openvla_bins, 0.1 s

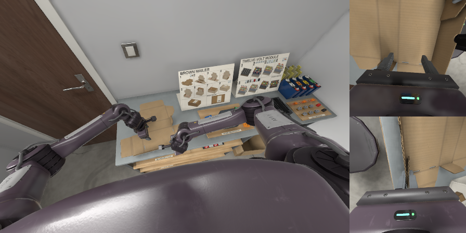R 2 176 750, -9 21 97, -25 -95 18, 7. L -174 105 752, 13 42 90, 28 85 -44, 77. Base. Head -12 58. Camera 779, 0 -53 -85

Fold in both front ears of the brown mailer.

128 128 128 128 128 128 12 123 142 115 133 121 131 140 128 128 128 128 128
